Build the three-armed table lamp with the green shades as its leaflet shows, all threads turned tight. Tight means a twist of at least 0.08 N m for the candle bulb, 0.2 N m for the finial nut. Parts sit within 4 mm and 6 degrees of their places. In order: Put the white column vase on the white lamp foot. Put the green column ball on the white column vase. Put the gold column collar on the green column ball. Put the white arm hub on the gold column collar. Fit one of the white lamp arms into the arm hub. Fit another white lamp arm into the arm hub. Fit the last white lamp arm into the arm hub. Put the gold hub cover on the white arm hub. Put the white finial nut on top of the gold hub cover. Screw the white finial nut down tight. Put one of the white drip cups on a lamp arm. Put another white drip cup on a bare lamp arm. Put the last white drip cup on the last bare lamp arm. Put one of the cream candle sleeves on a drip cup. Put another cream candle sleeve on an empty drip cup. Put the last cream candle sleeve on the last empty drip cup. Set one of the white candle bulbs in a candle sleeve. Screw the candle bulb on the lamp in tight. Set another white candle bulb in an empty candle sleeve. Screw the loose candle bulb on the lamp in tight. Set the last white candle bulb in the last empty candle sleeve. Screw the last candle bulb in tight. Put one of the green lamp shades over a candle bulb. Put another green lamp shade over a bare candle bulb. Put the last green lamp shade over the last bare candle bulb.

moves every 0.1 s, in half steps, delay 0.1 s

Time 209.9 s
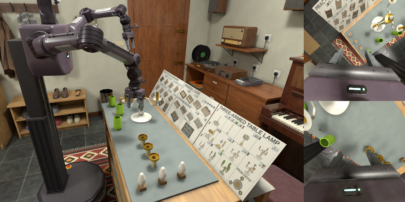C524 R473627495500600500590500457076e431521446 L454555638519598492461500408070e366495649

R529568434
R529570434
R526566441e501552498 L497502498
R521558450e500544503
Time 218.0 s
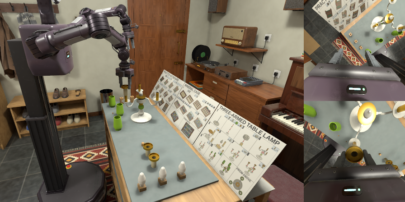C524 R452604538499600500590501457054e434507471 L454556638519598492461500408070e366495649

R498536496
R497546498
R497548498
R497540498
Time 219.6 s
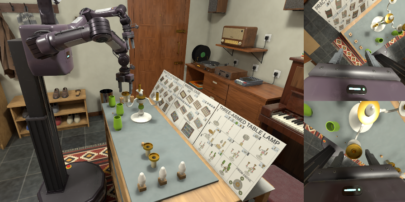C524 R453610536500600500590500457068e434510470 L454556638519598492461500408070e366495649

R524484427507502498500
R533504406508500496500e482498415
R536516401508500496500e478502414
R535520403509500495500e473508418
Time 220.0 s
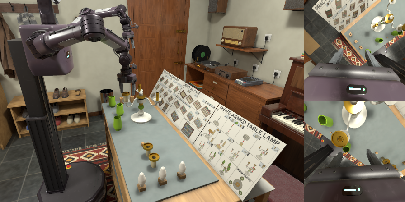C524 R460609518502600506590500457076e430509452 L454555638519598492460500408070e366495649

R533522406509500495500e469512420
R534524407509500495500
R535528406511500496500e465538425
R535530406511500496500e463540430
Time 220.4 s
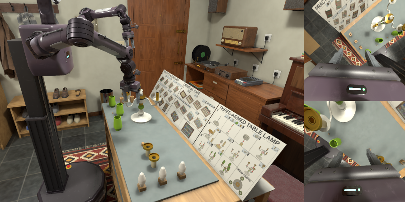C524 R468614497506599514590501457076e423515434 L454556638519598492461500408070e366495649

R535532406509502495500e464542442
R536536409509502495500
R534540410509500495500
R535542413511500493500
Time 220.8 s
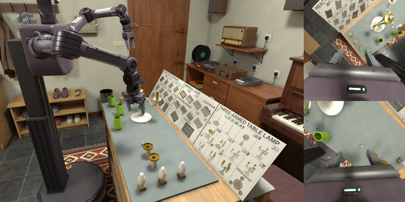C524 R477622477509597521590501457076e415523422 L454555638519598492460500408070e366495649

R534546417509500495500e483538479
R533552419509500495500e492538491
R533560425509502495500e505526504
R533568432509502495500e515530514
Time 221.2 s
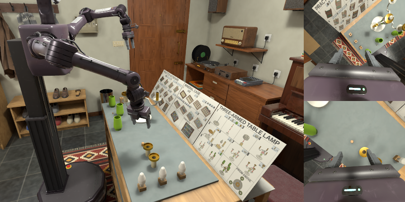C524 R485633459513595529590501457076e413530420 L454555638519598492460500408070e366495649

R527572450
R519572466
R511558486500500497500
R504542498
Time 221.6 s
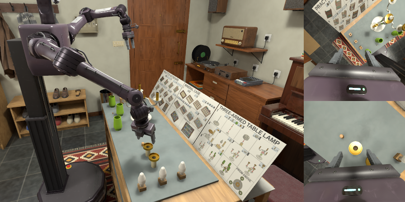C524 R490649450514594531590501457076e417538424 L454556638519598492461500408070e366495649

R500522503
hold
hold
hold
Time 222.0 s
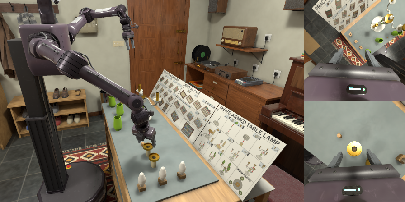C524 R490651451515594531590500457076e418540425 L454555638519598492461500408070e366495649

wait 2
R499500502
hold
R499500502
hold
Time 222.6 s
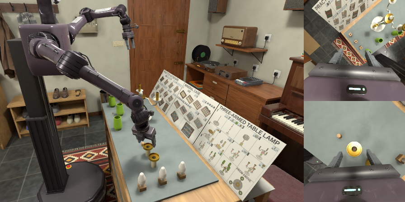C524 R490651451515594531590500457076e418540426 L454555638519598492461500408070e366495649

R497502500
R497502500
R499510504
R503526510
R503538512
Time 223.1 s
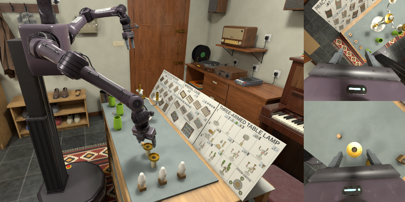C524 R491654452515594531590500457076e419542427 L454555638519598492461500408070e366495649

R505536514
R503526510
hold
hold
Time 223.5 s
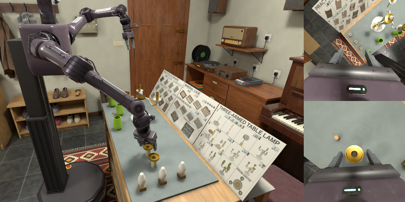C524 R492660454515594531590500457076e421546431 L454556638519598492460500408070e366495649

R497500500500498500460
R497500500500498500460
R497502500500500500460
hold
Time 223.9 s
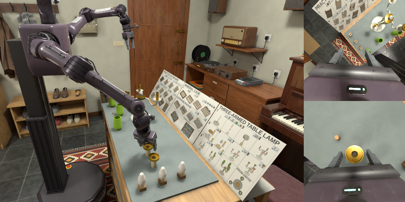C524 R492659454514594531590500457067e421546431 L454555638519598492461500408070e366495649

R497500500500500500460
R497500500500500500460
R498498499500500500490
R498482499500500500490
